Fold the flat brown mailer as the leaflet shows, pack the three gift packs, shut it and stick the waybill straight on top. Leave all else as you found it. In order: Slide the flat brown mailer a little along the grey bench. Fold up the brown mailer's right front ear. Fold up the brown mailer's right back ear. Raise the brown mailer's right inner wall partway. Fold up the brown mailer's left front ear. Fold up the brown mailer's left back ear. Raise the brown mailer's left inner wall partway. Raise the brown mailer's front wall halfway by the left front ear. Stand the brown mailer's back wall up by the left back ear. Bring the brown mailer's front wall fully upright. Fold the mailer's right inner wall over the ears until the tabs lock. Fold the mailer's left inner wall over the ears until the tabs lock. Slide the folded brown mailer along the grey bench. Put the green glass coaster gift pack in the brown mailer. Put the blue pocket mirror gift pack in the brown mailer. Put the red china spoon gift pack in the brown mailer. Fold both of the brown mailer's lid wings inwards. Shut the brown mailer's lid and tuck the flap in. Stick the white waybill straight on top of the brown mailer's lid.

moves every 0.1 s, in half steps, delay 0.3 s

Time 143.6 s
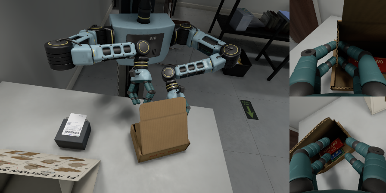C549 R512633364511569429420549535030t519477631i519523631m481523631r481477631e436593376 L559657359529539413405498468000t518506630i519492630m481492631r481505631e613609422

R565466465519546444500
R550498459508528461500
R532526458499514477500
R518544462491506488500
R512550465489502494500
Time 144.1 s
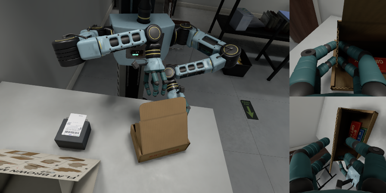C549 R525622363518574435467566567030t519477631i519523631m481523631r481477631e443591375 L559657359529539413405498468000t518506630i519492630m481492631r481505631e613609422

R508538477
hold
hold
hold
hold
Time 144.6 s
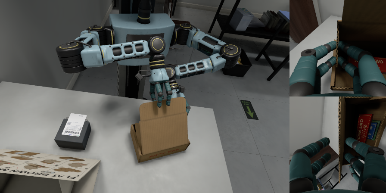C549 R530629355521570432479571567030t519477631i519523631m481523631r481477631e445597373 L559657359529539413405498468000t518506630i519492630m481492631r481505631e613609422

hold
hold
R497498501
R498498499 L502500501
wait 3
Rt500505500i500496500m500495500r500505500 Lt500481489i500530480m500533477r500470480
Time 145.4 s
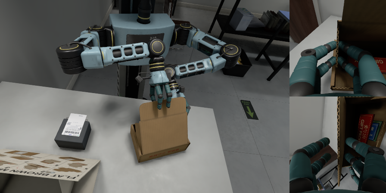C549 R530629354521570432479572567030t519477631i519523631m481523631r481477631e444597373 L559657359529539413405498468000t518506630i519493630m481492631r481505631e613609422

Lt500478487i500533476m500536473r500468476
Ri500496500m500495500 Lt500478486m500536472r500467475
Rt500505500i500496500m500495500r500505500 Lr500467476
Rt500505500i500496500m500495500r500505500
Ri500496500m500495500
Rt500505500i500496500m500495500r500505500
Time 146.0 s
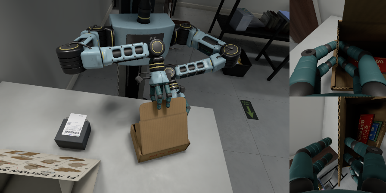C549 R530629354521570432479572567021t519482631i519519631m481518631r481482631e444597373 L559657359529539413405498468000t518506630i519493630m481492630r481504630e613609422

Rt500505500i500496500m500497500r500505500
Rt500505500i500496500m500500499
Rt500505500i500496500r500505500
Rt500505500i500495500r500505500
Rt500504500i500501500r500505500
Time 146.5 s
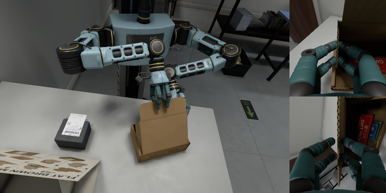C549 R530629354521570432479571567009t519489631i519514631m481513632r481488631e444597373 L559657359529539413405498468000t518506630i519493630m481492630r481504631e613609422

Rt500501500i500499500r500503500 L499500502
Rt500506497i500488495m500489496r500510495
Rt500515491i500474486m500476488r500522486
Rt500522485i500464475m500466478r500532475
hold
hold
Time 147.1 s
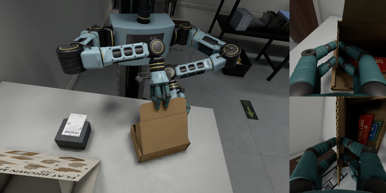C549 R530629354521570432479571567000t519496630i519511631m481511630r481496630e444597373 L559657359529539413405498468000t518506630i519493630m481492630r481505631e613609422

R498498504498500499500m500469480r500530477
hold
R496502507494500499500
R495508513488500496500
R494514519484500496500
R492520523481500494500
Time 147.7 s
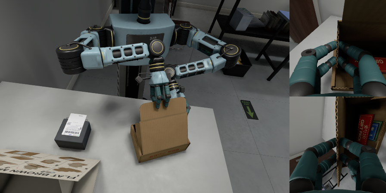C549 R530630354521570432479572567000t519497629i519509630m481509629r481497629e444597373 L559657359529539413405498468000t518506630i519493630m481492630r481505631e613609422

R491526525479500493500
R492530523479500493500
R493532521479500493500
R495536518481500494500
R496536516480500496500e515506497
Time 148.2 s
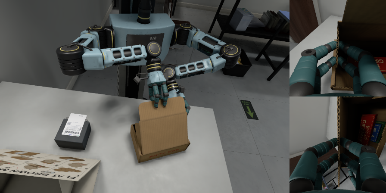C549 R529633357524559423483581556000t518497629i519509630m481509629r481497629e444598373 L559657359529539412405498468000t518506630i519493630m481492630r481505631e613609422

R496538512480500496500e517500498
R497528510482500495500e516492500
R497508505487500495500t500518489m500468478r500528479e510482503
R499492502492500498500e504476505
R499480497494500499500
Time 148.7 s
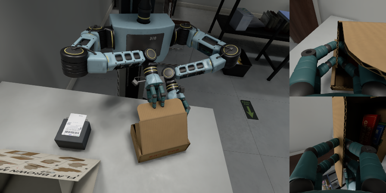C549 R528639360527546415487589543000t519498628i519510630m481510630r481498628e447599373 L559657359529539412405498468000t518506630i519493630m481492630r481505631e613609422

R501478498
hold
R498492499
hold
hold
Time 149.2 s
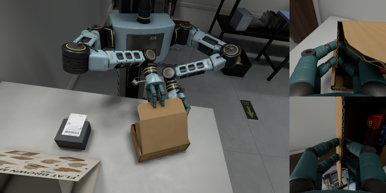C549 R528636359527541413488591539000t518498628i519510630m481510630r481497629e447596373 L559657359529539412405498468000t518506630i519493630m481492630r481505631e613609422

hold
L498498504t501484491i500526483m500529481r500474483
Ri500465475m500468477 L497498505t500494497i500510495m500511495r500491495
Lt500501500i500499500m500499500r500501500
L496496507t500503500i500497500m500497500r500503500
L494496506t500505500i500495500m500495500r500505500
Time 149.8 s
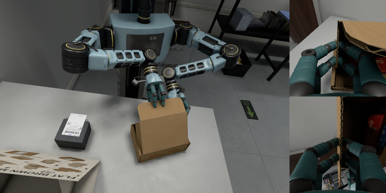C549 R528636359527541413488591540000t518497628i519510630m481510630r481497629e447595373 L559657359529539412405498468000t519506630i519493630m481492630r481505631e613609422

L493494512502500501500t500518500i500482500m500483500r500520500
L488484530515500506500t500528500i500469499m500468498r500530500
L484474550529500509500t500536501i500463500m500462499r500538500
L492468561537494511500t500527500m500473499e511466517
L507468563539488512500t500516500i500484500m500486500r500518499
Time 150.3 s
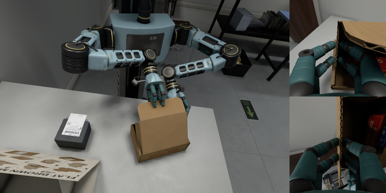C549 R528636359527541413488591540000t518497629i519510630m481510629r481497629e447595374 L558656360529540413405498468018t518517631i519483631m481482631r481515631e613609422

L539472553534476514500
L573474542532466513500
L604472522542466516500r500502500
L623468500554476522500
L624466465571502534500
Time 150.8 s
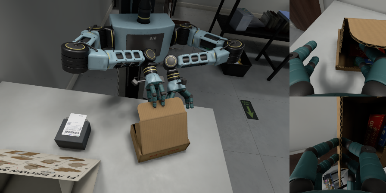C549 R528636359527541413488591540000t518497629i519510630m481510629r481497629e447596374 L560651371531561427408498460082t518549631i519451631m481450631r481548631e618604428

Rt500518490m500467477r500528480 L607468433572530548500
L569486406549556565500
L534510391519570578500
L508532384492574587500
L498544381477572590500
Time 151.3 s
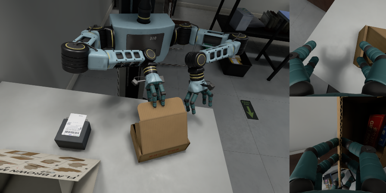C549 R528636359527541413488591539000t518497629i519509630m481510629r481497629e447596374 L582647367518590461410500457083t518550631i519451631m481450631r481550631e627604443

L491550382470568589500
L488552384468562585500
L463550396472552573500
L431542413478538557500
L402530433485524535500
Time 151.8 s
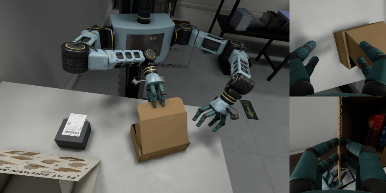C549 R528636359527541413488591539000t518497629i519509630m481509629r481497629e447596374 L582653344447578468416446505083t518550631i519450631m481450631r481550631e623618435

L386518450492512519500
L380512462
R499500502498500499500 L379506467
R499504502486500497500e514488503 L382506470
R500512500468502492500e540474506 L385506474502498501500
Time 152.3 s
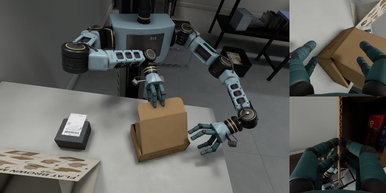C549 R528636359527541413488591539000t519497629i519509630m481509629r481497629e447595374 L568659328419554475441425529083t518550631i519450631m481450631r481550631e606627418

R499518502465502490500e550470509 L407512491
R499522502471500491500e547476510 L437518511504496502500
R499524502481500494500e537484507 L466518520504496502500
R500526500488500496500e533488506 L484512516504498502500
R500528500490500497500e532494504
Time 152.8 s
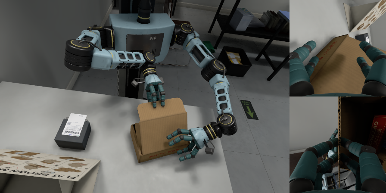C549 R528637359528528408492596526000t518496629i519509630m481509629r481497629e453592375 L546660323419553475441424528083t518550631i519450631m481450631r481550631e599628413

R499528497492500498500e531494505
R500530496494500499500e529498505 L497504505
R500530496e527498505
R501530494e525498504
R499530493t500518490i500465474m500467475r500528480e522496505 Lm500502501
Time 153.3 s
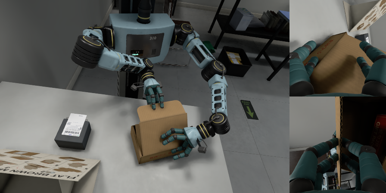C549 R528642360529518406495598517000t518497629i519509630m481509629r481497629e460590376 L543662325419553475442423527083t518550631i519450631m481449631r481550631e600629414

R501524494e518498505
Rt500517491i500464473m500466474r500527482
hold
Lm500503500
hold
